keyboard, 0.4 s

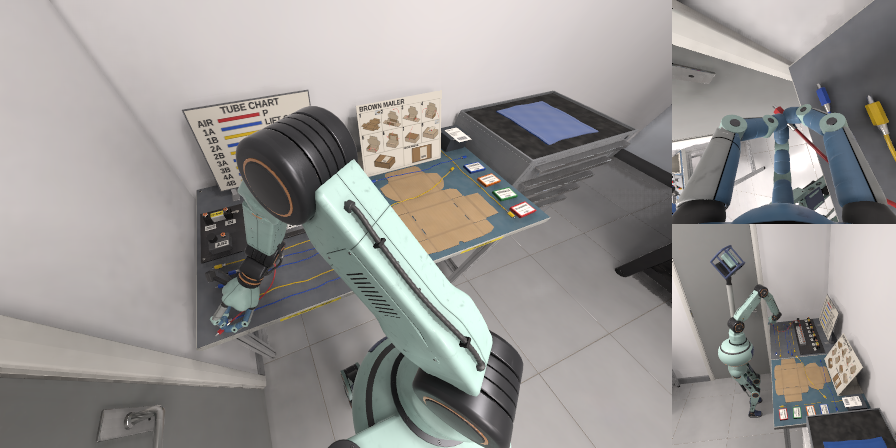R -297 642 143, -50 67 -55, 44 75 50, 0, tips 0 -4 140, 10 2 143, -10 2 143. Base. Head -20 53. Camera 709, 0 80 60, 100 0 0

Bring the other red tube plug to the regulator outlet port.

> a12 r35 w32 q25 z28
